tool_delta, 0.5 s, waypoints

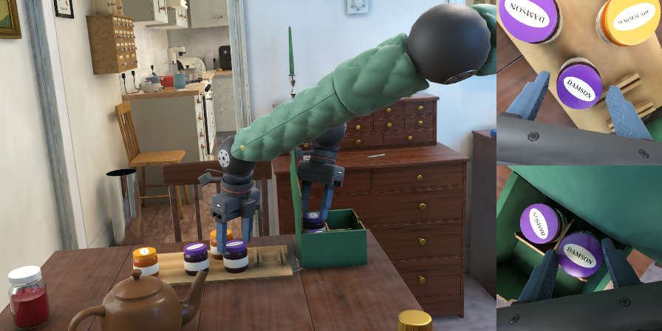R 130 423 1272, -25 94 -25, -71 0 70, 52. L -62 444 1163, -12 99 12, 70 0 72, 68. Base. Camera 519, -2 23 97, 100 7 0

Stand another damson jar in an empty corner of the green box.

R493500519500499499491 L500500500501501501500 B500500500
